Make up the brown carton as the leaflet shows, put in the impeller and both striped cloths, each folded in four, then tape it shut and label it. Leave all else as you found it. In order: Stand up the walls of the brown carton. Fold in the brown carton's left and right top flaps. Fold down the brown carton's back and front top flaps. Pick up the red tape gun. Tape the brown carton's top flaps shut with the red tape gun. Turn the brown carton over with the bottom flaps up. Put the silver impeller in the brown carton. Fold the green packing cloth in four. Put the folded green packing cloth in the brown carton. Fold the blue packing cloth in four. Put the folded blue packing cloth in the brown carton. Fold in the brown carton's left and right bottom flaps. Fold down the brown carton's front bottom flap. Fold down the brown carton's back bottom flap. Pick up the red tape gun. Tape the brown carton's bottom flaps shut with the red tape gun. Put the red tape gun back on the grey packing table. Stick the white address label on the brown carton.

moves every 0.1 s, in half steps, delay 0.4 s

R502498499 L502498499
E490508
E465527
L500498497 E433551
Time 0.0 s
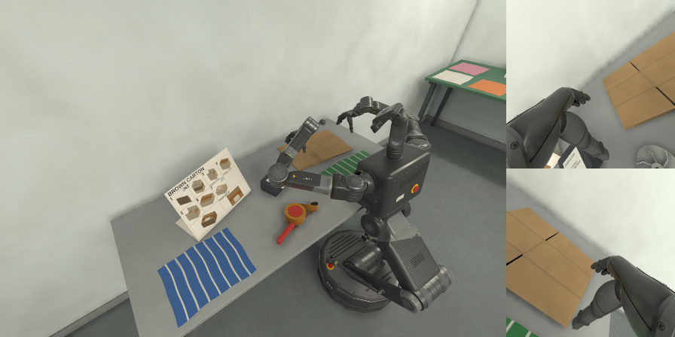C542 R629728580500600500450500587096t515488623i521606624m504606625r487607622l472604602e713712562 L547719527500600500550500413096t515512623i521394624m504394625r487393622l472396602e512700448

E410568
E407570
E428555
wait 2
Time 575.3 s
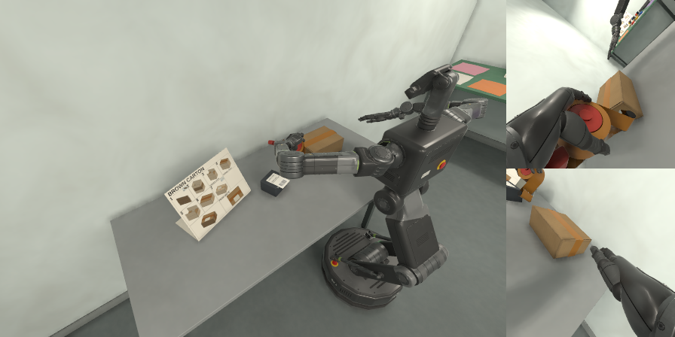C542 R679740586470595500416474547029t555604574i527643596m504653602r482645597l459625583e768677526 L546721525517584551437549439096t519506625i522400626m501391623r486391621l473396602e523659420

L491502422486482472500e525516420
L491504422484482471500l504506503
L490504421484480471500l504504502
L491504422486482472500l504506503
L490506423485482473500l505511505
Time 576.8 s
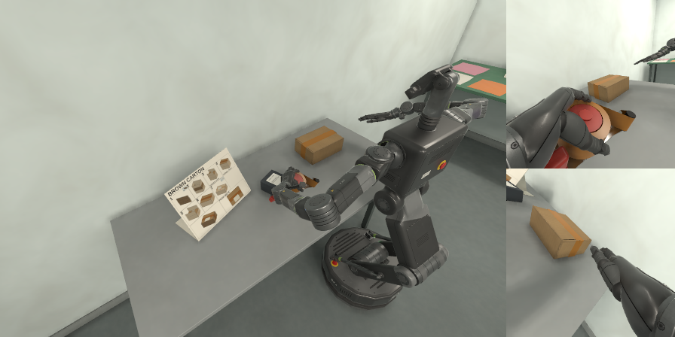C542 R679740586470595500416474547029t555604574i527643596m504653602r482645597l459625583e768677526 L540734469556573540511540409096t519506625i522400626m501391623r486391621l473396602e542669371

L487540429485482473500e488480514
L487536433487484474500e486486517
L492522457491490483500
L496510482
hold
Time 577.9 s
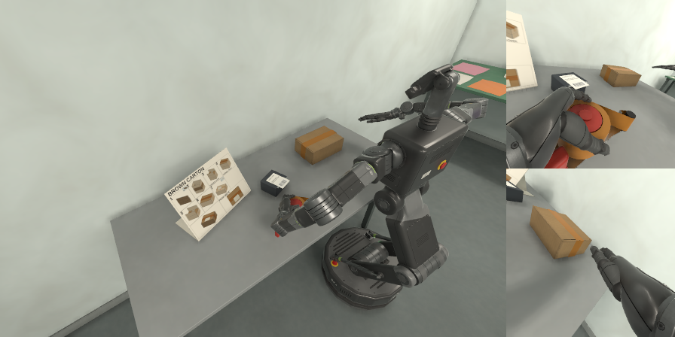C542 R679740585470595500416474547029t555604574i527643596m504653602r482645597l459625583e768677526 L536748443569559542540517410096t519506625i522400626m501391623r486391621l473396602e542663371

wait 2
L499508502
L499520502t493456500r503515503l505509504e484502525
L499530502e474506534
L500532500e476510535
L499530502e479514529
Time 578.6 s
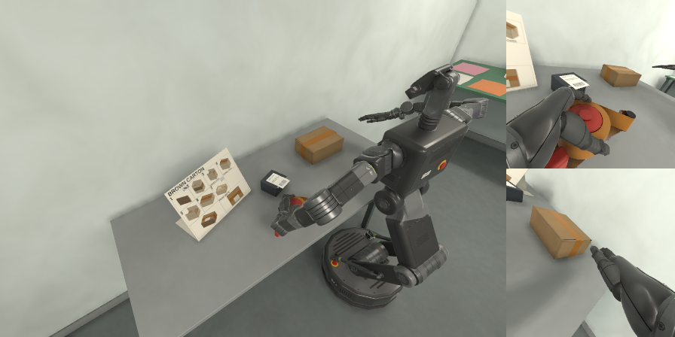C542 R679739586470595500416474547029t555604574i527643596m504653602r482645597l459625583e768677526 L535748443569559542540517410096t519506625i522400626m501391623r486391621l473396602e541663372

L500530500e480514528
L501526503
L502524501
L501514503
hold
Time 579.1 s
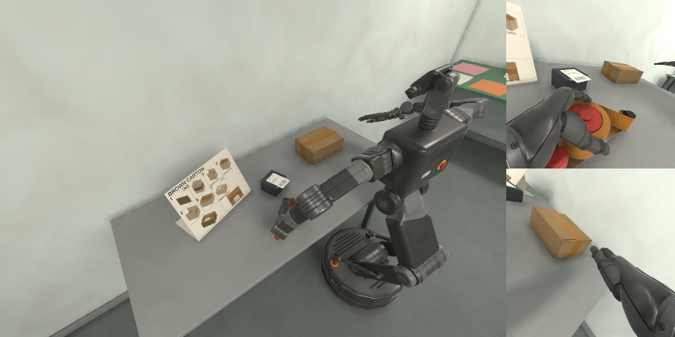C542 R679739586470595500416474547029t555604574i527643596m504653602r482645597l459625583e768677526 L535755443569559542540517410096t519506625i522400626m501390623r486392621l473396602e536665379

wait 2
L500500500
L500504500
hold
L499504502497500501500
hold
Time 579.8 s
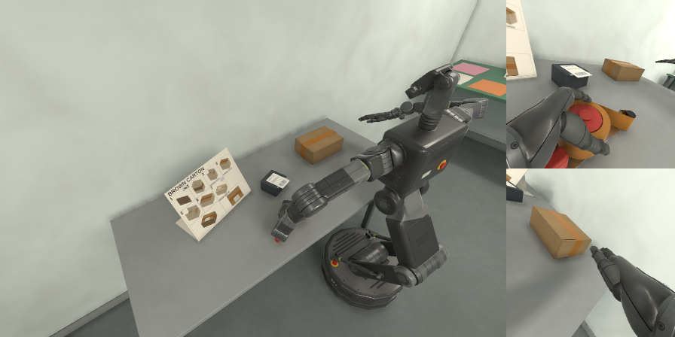C542 R679740586470595500416474547029t555604574i527643596m504653602r482645597l459625583e768677526 L535760443569559542540517410096t519506625i522400626m501390623r486392621l472396602e533668383

hold
L501504503t496468502i498506501m501513501r502509502l504504502
Lt498489502i499502501m500504501r501504501l501502501
Lt500501500i500499500m500499500r500499500l500499500
Lm500499499r500499499
Lt498500500i499498499m500498498r500498499l501498498
Lt498499500m500498498r500498499l501498499
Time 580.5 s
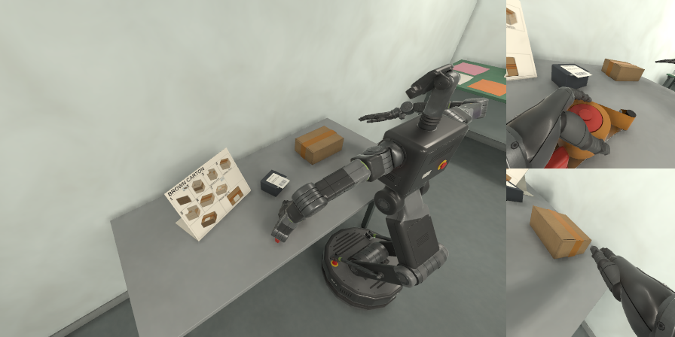C542 R679740585470595500416474547029t555604574i527643596m504653602r482645597l459625583e768677526 L535760443569559543540518410096t520506625i522399626m501390623r486391621l472396602e533668384

Lt498503499i499492497m500495497r501495497l501495496
Lt496514493i498485492m502490493r501494495l500491493
L501502503498500499500t495519489i497478485m502487490r501492493l499488490
Lt497513492i497483486m502492494r501493494l499492493
L500500500t498504497i499493496m501498499r501497498l500498498
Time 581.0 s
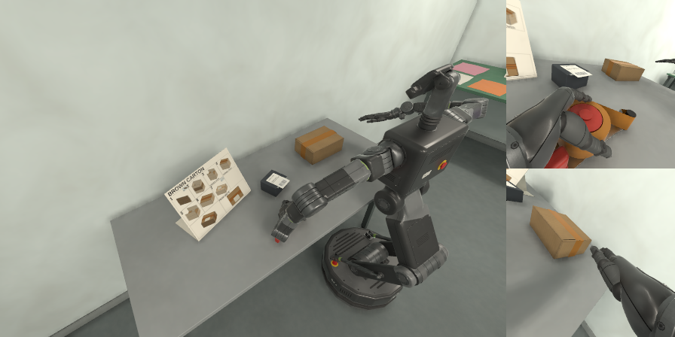C542 R679740585470595500416474547029t555604574i527643596m504653602r482645597l459625583e768677526 L535760443569559543540518410096t520510624i523399626m501387621r486388619l472393600e533668384

Li501501502m501503502l500501501
Lm501504503
Lm501504503
Li500501501
Lm500501501
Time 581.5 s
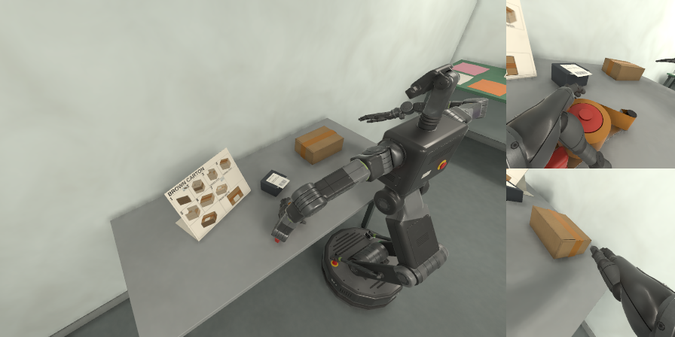C542 R679739586470595500416474547029t555604574i527643596m504653602r482645597l459625583e768677526 L535760443569559542540517410096t515527615i520376612m503375613r487378612l471382591e533668384

hold
hold
L499474502
L499448502
L499432502
L502432501
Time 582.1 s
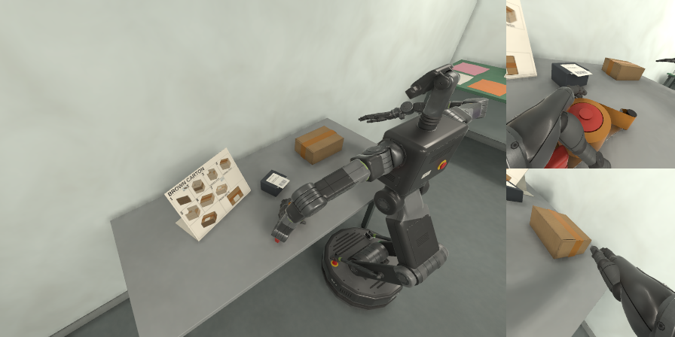C542 R679740586470595500416474547029t555604574i527643596m504653602r482645597l459625583e768677526 L535761443569559542540517410096t515526615i521380615m504379616r488379613l471383592e533668384

L502434501
L499436502
L499458502
hold
hold
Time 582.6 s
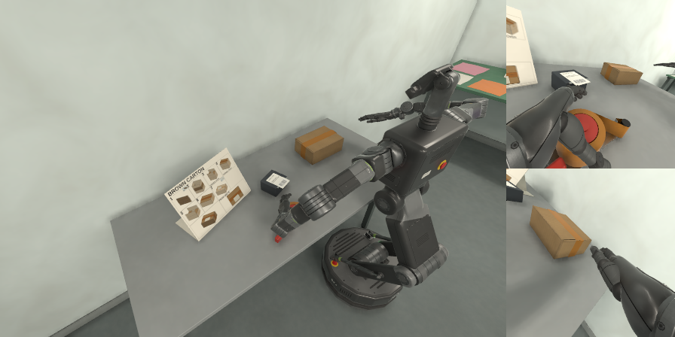C542 R679739585470595500416474547029t555604574i527643596m504653602r482645597l459625583e768677526 L535750443569559542540517410096t515526615i521380615m504379616r488379613l471383592e539662375

hold
hold
L499492511500490488500t500496502i500504503m500504503r500504503l500503503
L497484521499482477500t500494503i500504502m500502501r500506505l500506505
L497482526501476470500t500499500m500502501r500501501l500502501
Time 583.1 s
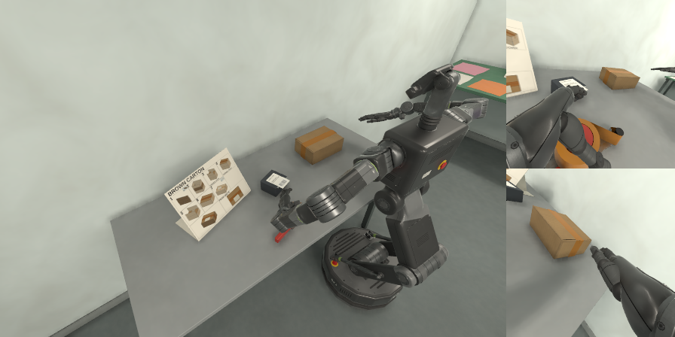C542 R679740586470595500416474547029t555604574i527643596m504653602r482645597l459625583e768677526 L536741443569559542540517410096t515526615i521380615m504379616r488379613l471383592e543658370

L497482526502476469500t500496503i500506504m500505504r500504503l500504503
L498486524502476469500t500493504i500503502m500504503r500506503l500505504
L498486524500476468500t500491505i500505503m500506504l500506505
L498488524499476469500t500492504i500506503m500506503r500506503l501505504
L499488522501476470500t500496502i500507504m500508504r500504503l501504503
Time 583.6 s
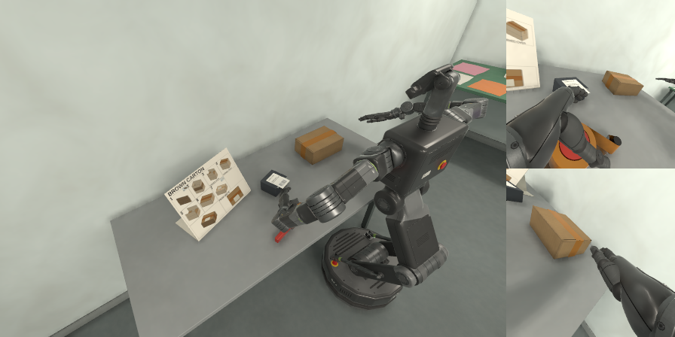C542 R679739585470595500416474547029t555604574i527643596m504653602r482645597l459625583e768677526 L535739446571550549551511414096t515522617i521384618m504382618r488383616l472387596e543658371

L497490521501476470500t500496502i500504503r500504502l500505503
L499490522502476469500t500496501i500506502m500507501r500505501l500505503
L499492522502476469500r500506500
L499492522500476468500t500495501i500505501m500505500r500507500l500503502
L498494520499476469500t500493500m500506500r500505500
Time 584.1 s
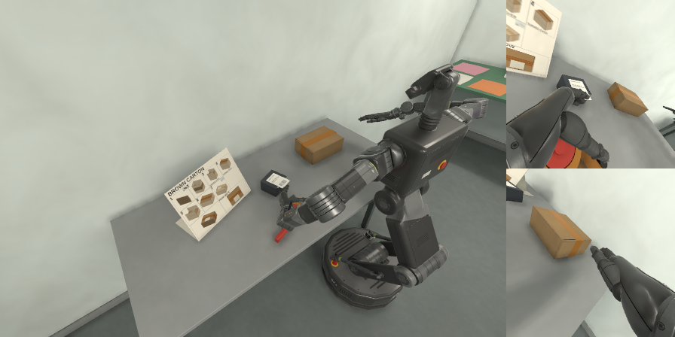C542 R679740586470595500416474547029t555604574i527643596m504653602r482645597l459625583e768677526 L535735452571532563568496427096t515513623i521392623m504391624r488391621l472394601e543658371

L498496520499476469500t500494500i500501498r500506500l500505502
L500496521501476470500t500495500i500503498m500505500r500506500
L500496521501476470500t500494500i500505498m500505500r500506500l500505502
L498498520501476470500t500494500i500502499m500505500r500506500l500504502
L499500518501476470500t500494500i500505500m500507500r500506500l500505501
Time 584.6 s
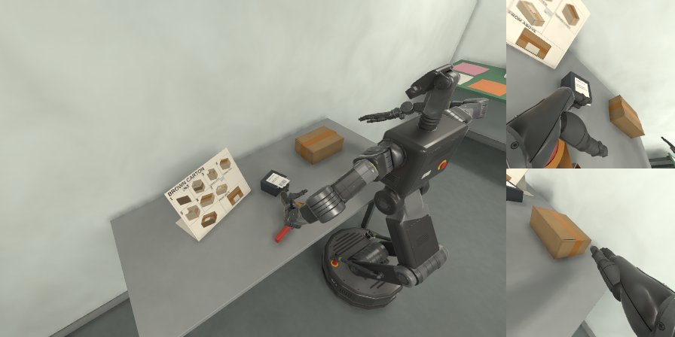C542 R679740586470595500416474547029t555604574i527643596m504653602r482645597l459625583e768677526 L534732457562513577578477441088t515505624i521404627m504400625r488400621l472400605e543658370

L499502518502476469500t500494500i500506500r500506500l500504501
L499502518500476468500t500494500i500506500m500507500r500505500l500505500
L499504518499476469500t500495500i500506500r500505500l500505500
L499504518499476469500t500495500i500506500m500507500r500505500
L500506516501476470500t500495500i500505500r500505500l500504500
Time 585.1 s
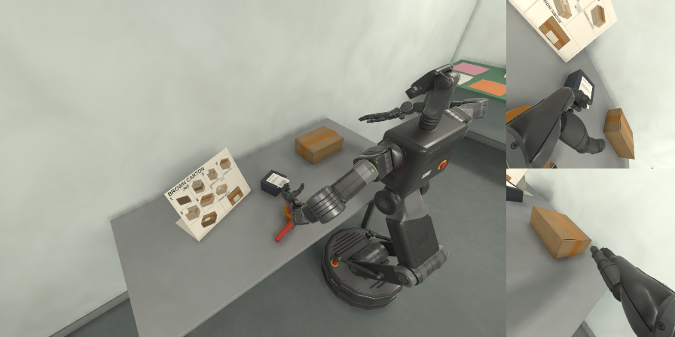C542 R679740586470595500416474547029t555604574i527643596m504653602r482645597l459625583e768677526 L533731462547499588580458457072t515496624i521409625m504409625r488410621l473411609e543659370

L500506516502476469500t500493500i500505500m500507500r500507500l500504500e489502512
L500508516501476470500t500496500i500505500l500504500
L498508515501476470500t500494500i500507500m500507500r500506500l500504500
L498510515501478470500t500495500i500504500r500505500l500504500
L498510515500476468500i500504500m500505500r500505500l500504500
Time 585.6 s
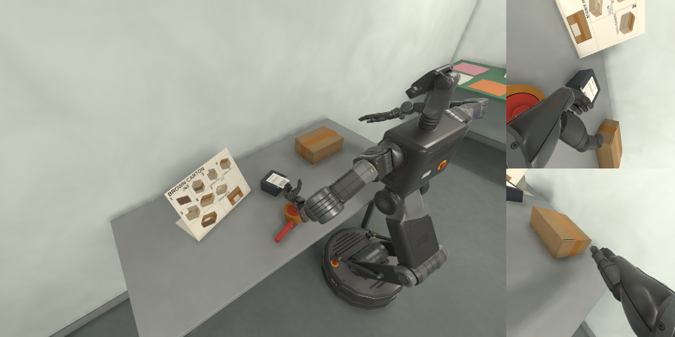C542 R679740586470595500416474547029t555604574i527643596m504653602r482645597l459625583e768677526 L532732466526489596573437473054t515488624i521419625m504419625r488418621l473418609e542660371

L498512515500476468500t500497500i500504500m500504500r500505500l500504500
L498512515500476468500t500496500l500503500
L498514515501476470500t500499500i500501500m499500500
L499514513501476470500t501489498i500505499m500503499
L498516512501476470500t500499500i500501500m500501500
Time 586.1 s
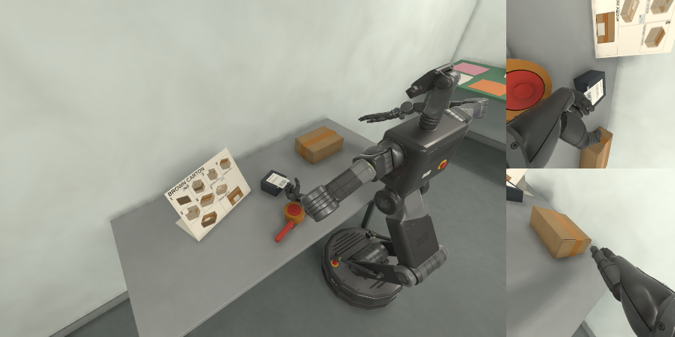C542 R679740586470595500416474547029t555604574i527643596m504653602r482645597l459625583e768677526 L531734470503484599559420485038t515480624i521427625m504427625r488427621l473425609e539662375

L498516512502476469500t501494499i500503500m500502500
L498518512501476470500t500503501i500498501m500499501
L496518511499476469500
L496520511500478468500
L496522511502478469500
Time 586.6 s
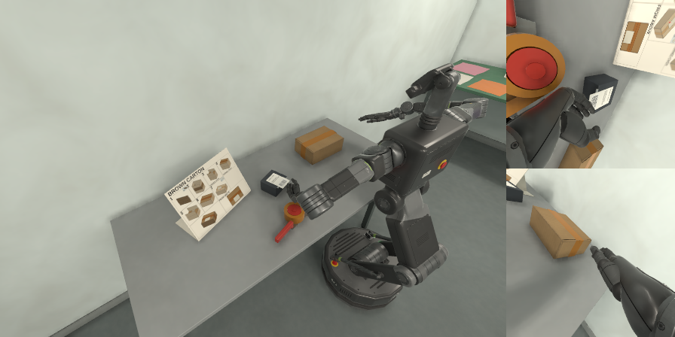C542 R679740586470595500416474547029t555604574i527643596m504653602r482645597l459625583e768677526 L530738473479486597538408495025t515472623i521432625m504431625r488430621l472428609e536665379

L496522511502476469500t500501500
L496522511500478472500
L498514508499484481500
hold
hold
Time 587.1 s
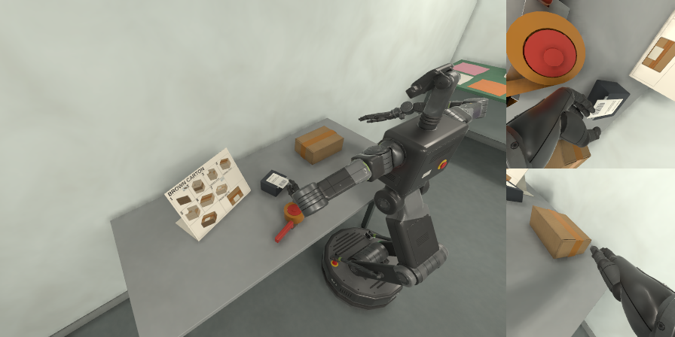C542 R679740586470595500416474547029t555604574i527643596m504653602r482645597l459625583e768677526 L529743475458494591513401499029t515475624i521431626m504431626r488430621l472428609e533667384

hold
hold
L498500499
hold
L497500498
hold
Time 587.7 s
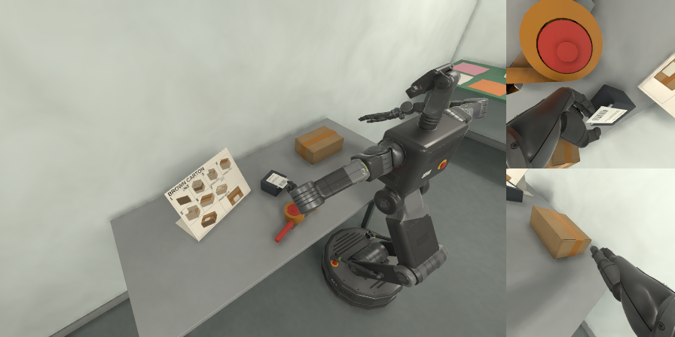C542 R679740586470595500416474547029t555604574i527643596m504653602r482645597l459625583e768677526 L528746476448500585500400500030t515476624i521431626m504431626r488430621l472428609e532669387

hold
hold
L498510503
L498520508
L496528511
L495528513t500498500i500502500m500502500r500502500l500502500
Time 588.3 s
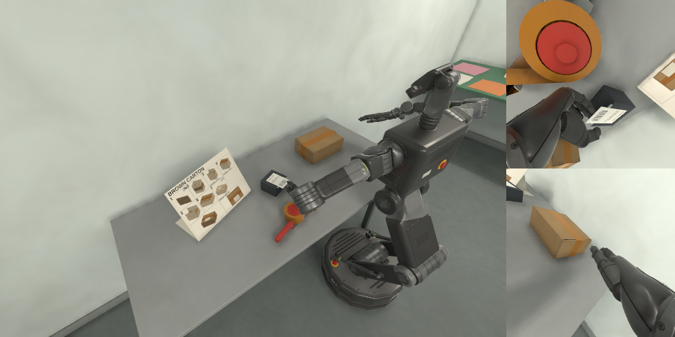C542 R679740586470595500416474547029t555604574i527643596m504653602r482645597l459625583e768677526 L528746476448500585500400500030t515476624i521431626m504431626r488430621l472428609e532669387

L489520519t500495499i500504499m500502499
L484512525t500498500i500503500m500503500
L481504530t500497499i500503499r499502500l500503500
L482504529t501487497i500507498m500504499
L488502521t500499500i500501500m500501500
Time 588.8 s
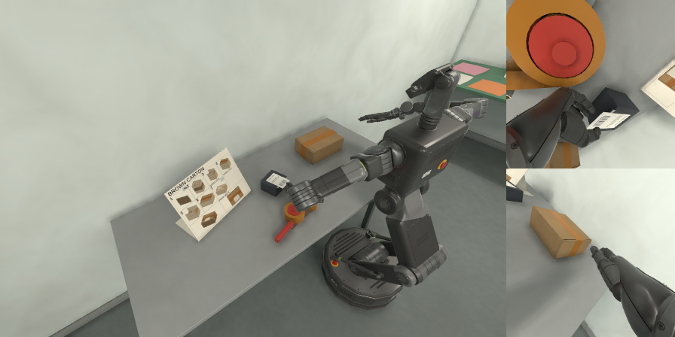C542 R679740586470595500416474547029t555604574i527643596m504653602r482645597l459625583e768677526 L527752478448500585500400500028t515475624i521432626m504431626r488432621l472429609e530671391

Lt501492498i500505499m500503499
Lt499506502i500497501m500499500
Lm500499500
hold
hold
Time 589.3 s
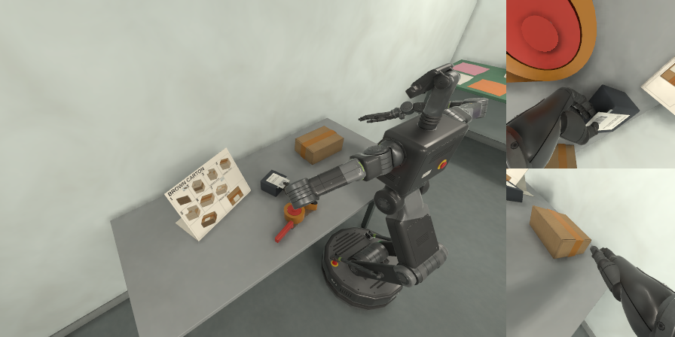C542 R679740586470595500416474547029t555604574i527643596m504653602r482645597l459625583e768677526 L523753484448500585500400500016t516467623i521437624m504435625r487434621l472432609e528673396

L499498502
Lt500495500i500504500m500504500r500505500l500505500
hold
Lt500495500i500504500m500504500r501505500l500506500
Lt500496500i500504500m500504500r500505500l500506500
Lt500496500i500504500m500504500r500505500l500506500
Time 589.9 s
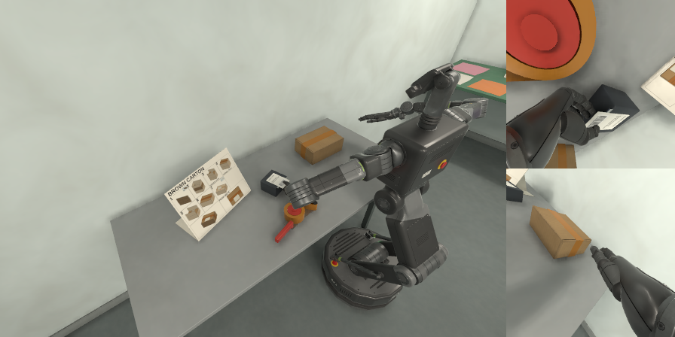C542 R679740586470595500416474547029t555604574i527643596m504653602r482645597l459625583e768677526 L523753484448500585500400500021t515471624i521435625m504435625r487434621l472432609e528673396

Lt500496500i500504500m500504500r500505500l500506500
Lt500496500i500504500m500504500r500505500l501506500
Lt500496500i500504500m500504500r500505500
Lt500495500i500505500m500505500r500504500
Li500505500m500505500
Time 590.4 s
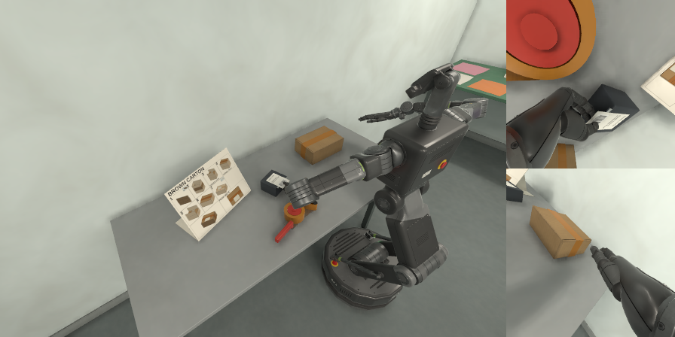C542 R679740586470595500416474547029t555604574i527643596m504653602r482645597l459625583e768677526 L523753484448500585500400500006t515463624i521442625m504442625r487443621l472442609e528673396

Lt500495498i500502499m500500499r500503500l500501500
Lt501486494i500505497m500501498
Lt502479490i500508495m500503497
Lt502480491i499510495m500505497
L498500499i499510496m500505498
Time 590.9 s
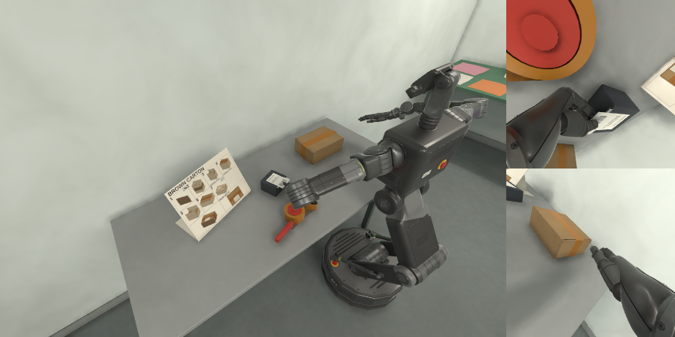C542 R679740586470595500416474547029t555604574i527643596m504653602r482645597l459625583e768677526 L523753483448500585500400500000t515460625i521448626m504447626r487449622l473447609e528673396

Lt502482492
hold
hold
L498496499
L498490499
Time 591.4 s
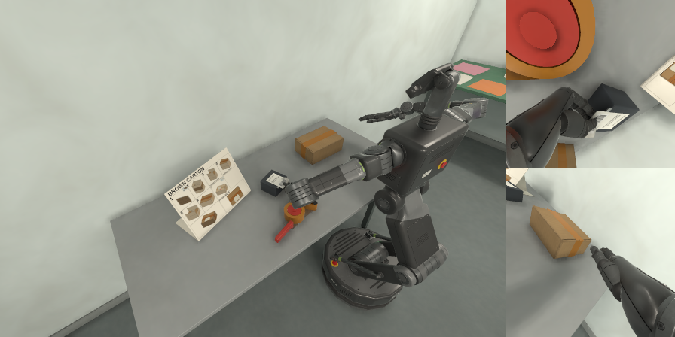C542 R679740586470595500416474547029t555604574i527643596m504653602r482645597l459625583e768677526 L523753484448500585500400500000t515457623i521447625m504446624r487450622l473448609e528673396

L497484501
L497482501
L497484501
L496484503
L496484503
L496484503
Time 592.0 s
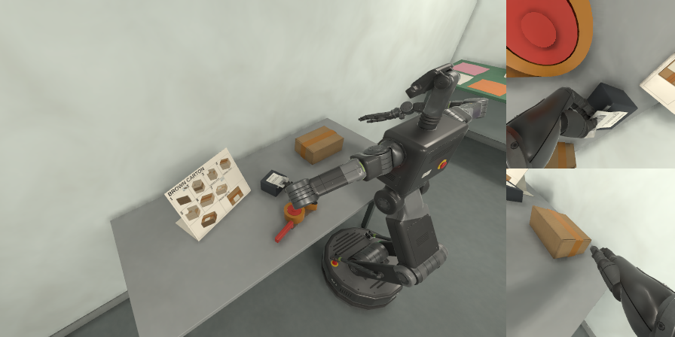C542 R679740586470595500416474547029t555604574i527643596m504653602r482645597l459625583e768677526 L523751484448500585500400500000t515457623i521447625m504446625r487450622l473448609e529672395

L496484503
L495484504
L495484504
L495486504t502483493r501502499
L498490503
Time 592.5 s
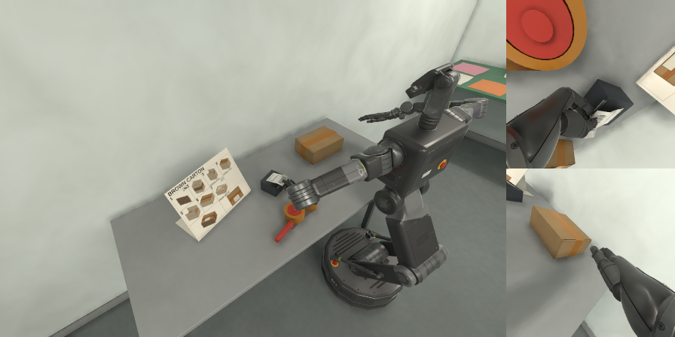C542 R679740586470595500416474547029t555604574i527643596m504653602r482645597l459625583e768677526 L522747484448500585500400500000t515457623i521447625m504446625r487450622l473448609e529671392

hold
L500498500
hold
hold
L501490503503504502500
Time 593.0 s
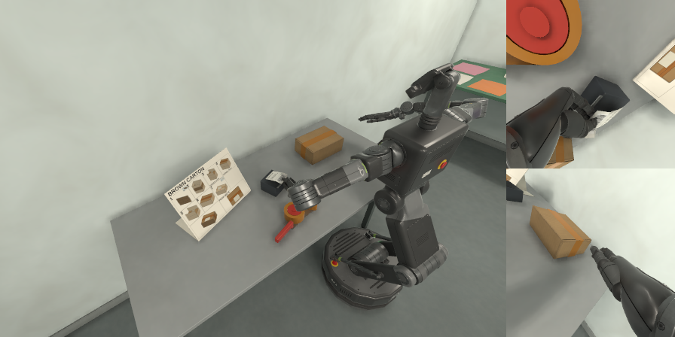C542 R679740586470595500416474547029t555604574i527643596m504653602r482645597l459625583e768677526 L522744485448500585500400500000t515457623i521447625m504446625r488451621l473448609e530670391

L502480505506506506500
L503472506507508508500
L503472506507508508500
L502472508508508509500
L504472509508508509500
L504472509508508509500i499511495
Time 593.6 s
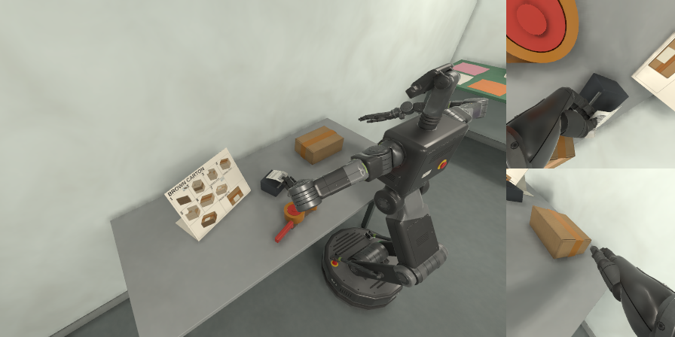C542 R679740586470595500416474547029t555604574i527643596m504653602r482645597l459625583e768677526 L522742485450497587502400498000t515457623i521447625m504446625r488451621l473448609e530669390

L503474506507508508500
L500482504
hold
L499498502502500501500
hold
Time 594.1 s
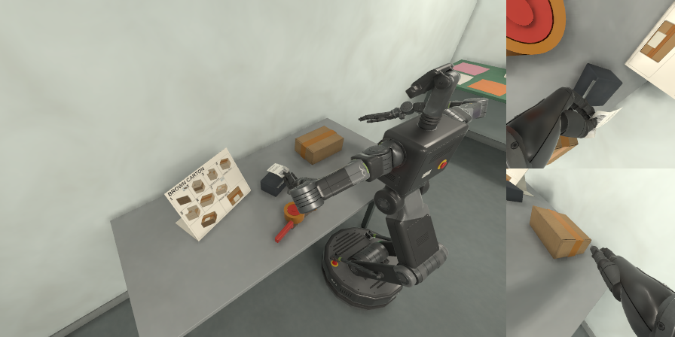C542 R679740586470595500416474547029t555604574i527643596m504653602r482645597l459625583e768677526 L523735487457487589510401491000t515457624i521447625m504446625r488451621l473448609e532668387

hold
hold
hold
L499498506500502500500
L501498514498506499500
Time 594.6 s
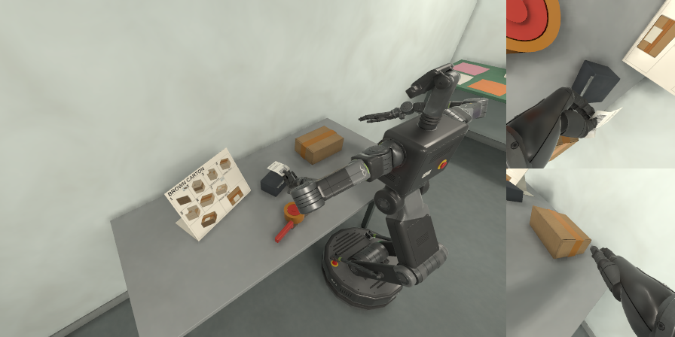C542 R679740586470595500416474547029t555604574i527643596m504653602r482645597l459625583e768677526 L524733488458485590511401489000t515457623i521447625m504446625r488451621l473448609e532668386

L503496527498510499500
L506496538498514499500
L509494549498520499500
L512494557498524499500
L515490568498528499500
L520488575497532498500
L521488569497530496500
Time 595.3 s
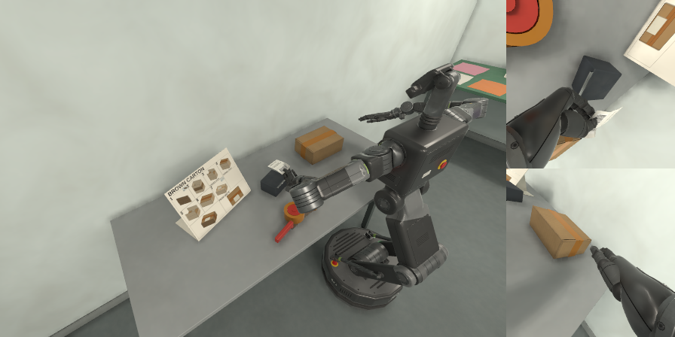C542 R679740586470595500416474547029t555604574i527643596m504653602r482645597l459625583e768677526 L524733492463486592510401489000t515457623i521447625m504446625r488451621l473448609e531668388

L518488558498526499500
L515492543498520499500
L514494536498516499500
L513492537498518499500
L521488556498526499500
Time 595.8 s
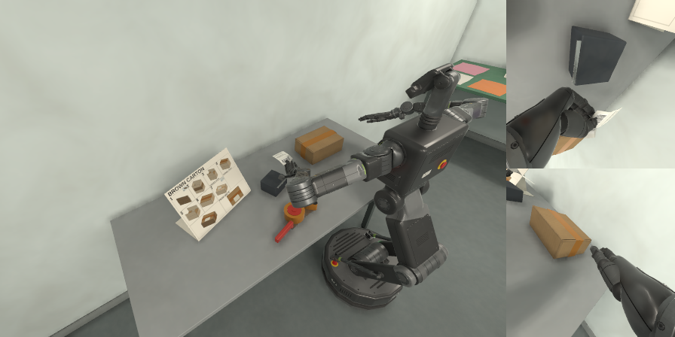C542 R679740586470595500416474547029t555604574i527643596m504653602r482645597l459625583e768677526 L529731508485488598506401489000t515457623i521447625m504446625r488451621l473448609e528670396

L534482583497538498500
L544480598496546500500
L540480584496542500500
Re499500502 L534486563496532500500e496496560
L528488548497526501500e499518538
